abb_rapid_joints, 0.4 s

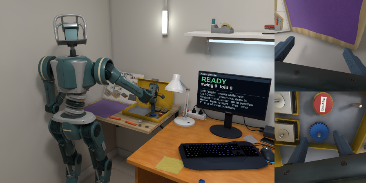R joints 21 51 -22 81 53 -88 -88, 439 -450 52, 0 0 -100, -100 -6 0, 56. L joints -2 4 -4 129 7 -92 69, 428 196 146, 56 -11 -82, -71 45 -54, 110. Torso joints 468. Base. Camera -1352 -874 813, 91 28 -31, 29 -96 -2
T_ROB_R: MoveAbsJ [20.8,50.8,-21.6,80.7,53.5,-88.1,-87.6], vmax, fine, tool0;
T_ROB_R: g_MoveTo 56.1;
T_ROB_L: MoveAbsJ [-1.5,3.8,-3.9,128.8,7.3,-92.4,69.0], vmax, fine, tool0;
T_ROB_L: g_MoveTo 110.0;
Set_torso [468.1];
Set_base [0.0,0.0,0.0];

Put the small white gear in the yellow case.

T_ROB_R: MoveAbsJ [5.4,56.5,-12.3,101.1,56.4,-91.4,-69.2], vmax, fine, tool0;
T_ROB_L: MoveAbsJ [-1.6,3.8,-3.9,128.7,7.3,-92.2,69.0], vmax, fine, tool0;
Set_torso [469.0];
Set_base [-0.1,0.0,0.0];
